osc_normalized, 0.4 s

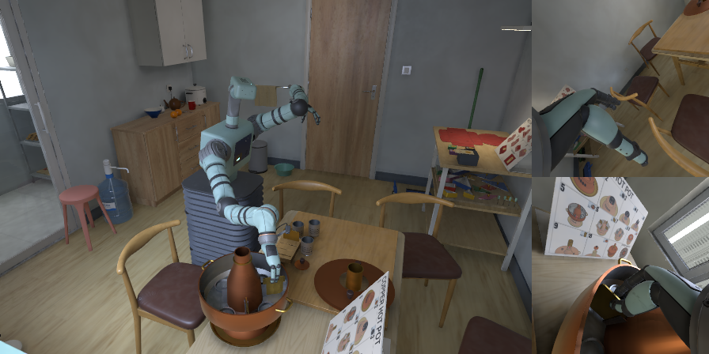R 563 -672 908, 2 -8 -100, 52 -85 8, 0, tips 13 33 104, 18 43 106, 4 44 105. L 350 445 1128, 0 0 -100, -100 9 0, 81, tips 13 10 103, 18 -89 104, 3 -90 105. Base. Camera 876 -1447 1658, -36 83 -42, 92 39 -1

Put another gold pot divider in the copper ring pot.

[0.000, 0.003, -0.018, 0.000, 0.000, 0.000, 1.00, -0.011, -0.088, 0.031, 0.005, 0.069, 0.025, -0.003, 0.034, 0.014, 0.000, 0.000, 0.000, 0.000, 0.000, 0.000, -1.00, 0.000, 0.000, 0.000, 0.000, 0.000, 0.000, 0.000, 0.000, 0.000, 0.000, 0.000, 0.000]
